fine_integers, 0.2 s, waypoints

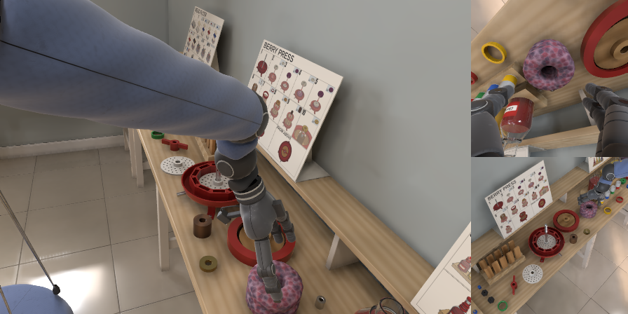R 687 -669 911, 34 -28 -90, 70 72 4, 132, tips 0 -78 177, 15 77 178, -15 76 178. Base. Camera 305 -1027 1452, 48 72 -50, 85 -52 8
68739,-66898,91120,10303,24988,-1783,13234,0,-7838,17678,1517,7659,17813,-1517,7631,17828,0,0,0

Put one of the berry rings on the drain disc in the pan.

69012,-67120,88644,10301,24998,-1792,13165,0,-7782,17670,1517,7690,17801,-1517,7557,17818,-3,5,-1
